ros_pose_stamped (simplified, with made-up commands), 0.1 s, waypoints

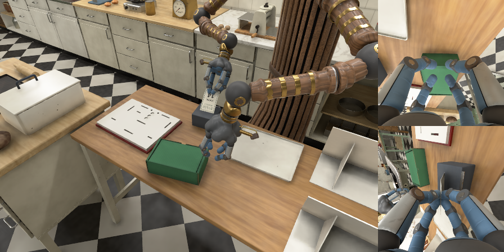R 472 179 154, 50 59 -64, -83 11 -54, 4, tips 0 -12 178, 10 0 178, -1 12 177, -12 -1 177. L 587 571 143, 21 -12 -97, -23 96 -17, 35, tips 0 27 179, 27 0 178, 0 -27 178, -27 0 179. Base. Camera 821 1230 863, -16 -75 -65, -97 23 -3
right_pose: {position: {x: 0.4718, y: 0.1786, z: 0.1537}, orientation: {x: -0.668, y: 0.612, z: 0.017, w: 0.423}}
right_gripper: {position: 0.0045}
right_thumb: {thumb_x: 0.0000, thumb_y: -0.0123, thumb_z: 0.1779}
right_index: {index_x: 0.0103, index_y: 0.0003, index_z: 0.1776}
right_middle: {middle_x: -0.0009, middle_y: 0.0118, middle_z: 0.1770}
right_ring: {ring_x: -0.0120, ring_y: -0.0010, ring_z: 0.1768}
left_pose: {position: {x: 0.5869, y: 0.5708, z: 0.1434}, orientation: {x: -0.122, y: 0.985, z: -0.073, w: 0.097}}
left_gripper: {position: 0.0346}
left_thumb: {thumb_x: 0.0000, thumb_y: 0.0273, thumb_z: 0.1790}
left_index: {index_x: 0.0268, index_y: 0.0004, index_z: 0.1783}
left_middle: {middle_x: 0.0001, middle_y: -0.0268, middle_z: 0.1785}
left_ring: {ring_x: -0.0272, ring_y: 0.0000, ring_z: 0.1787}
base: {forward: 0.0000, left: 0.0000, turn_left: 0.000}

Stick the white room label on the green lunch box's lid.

right_pose: {position: {x: 0.5149, y: 0.2300, z: 0.1837}, orientation: {x: -0.670, y: 0.613, z: 0.021, w: 0.419}}
right_gripper: {position: 0.0000}
right_thumb: {thumb_x: 0.0000, thumb_y: -0.0089, thumb_z: 0.1761}
right_index: {index_x: 0.0037, index_y: 0.0006, index_z: 0.1735}
right_middle: {middle_x: 0.0002, middle_y: 0.0056, middle_z: 0.1739}
right_ring: {ring_x: -0.0063, ring_y: 0.0000, ring_z: 0.1738}
left_pose: {position: {x: 0.5868, y: 0.5710, z: 0.1437}, orientation: {x: -0.122, y: 0.985, z: -0.073, w: 0.097}}
left_gripper: {position: 0.0340}
left_thumb: {thumb_x: 0.0000, thumb_y: 0.0268, thumb_z: 0.1788}
left_index: {index_x: 0.0271, index_y: 0.0004, index_z: 0.1785}
left_middle: {middle_x: 0.0001, middle_y: -0.0272, middle_z: 0.1787}
left_ring: {ring_x: -0.0277, ring_y: 0.0000, ring_z: 0.1789}
base: {forward: 0.0002, left: -0.0001, turn_left: 0.000}
